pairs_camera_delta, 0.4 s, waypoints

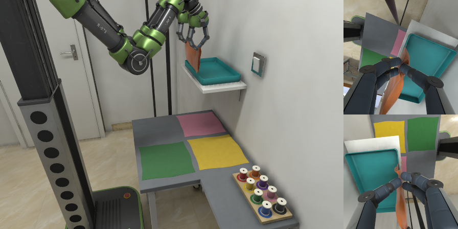R 120 -313 1059, 3 87 49, -98 12 -17, 0, tips 0 -6 142, 12 8 144, -12 9 145. L 76 -401 1236, 3 87 49, 89 -24 38, 0, tips 0 6 142, 12 -7 145, -12 -9 145. Base. Camera 777, -3 -87 -50

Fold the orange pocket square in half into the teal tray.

R: position x=+28 y=-1 z=+6 rotation rx=+0.1 ry=+0.1 rz=-0.2 thumb thumb_x=+0 thumb_y=+14 thumb_z=-7 index index_x=+0 index_y=-10 index_z=-4 middle middle_x=+0 middle_y=-12 middle_z=-5 | L: position x=+29 y=-2 z=+6 rotation rx=+0.0 ry=+0.2 rz=-0.2 thumb thumb_x=+0 thumb_y=-13 thumb_z=-6 index index_x=+0 index_y=+10 index_z=-5 middle middle_x=+0 middle_y=+12 middle_z=-6 | base forward=+0 left=-1 turn_left=+0.0
